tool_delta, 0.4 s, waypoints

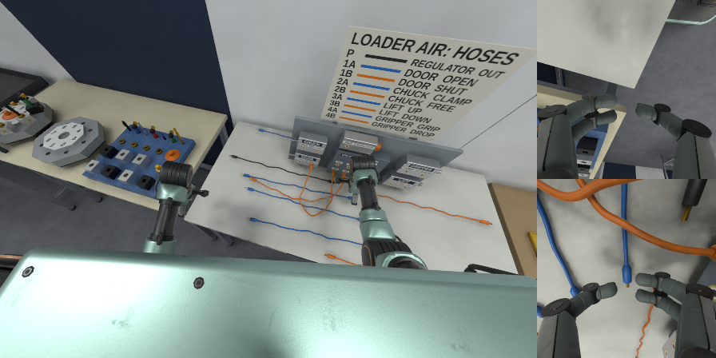R 390 753 346, 24 97 -7, 24 1 97, 21, tips 0 -20 129, 12 19 131, -12 19 130. L -320 661 269, -26 97 1, -3 0 -100, 22, tips 0 20 129, 12 -19 130, -12 -19 131. Base. Camera 787, 0 87 50, 100 0 0

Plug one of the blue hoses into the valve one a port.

R508500532500500500501t500500500i500500500m500500500 Lt500501500i500499500m500500500 B500500500
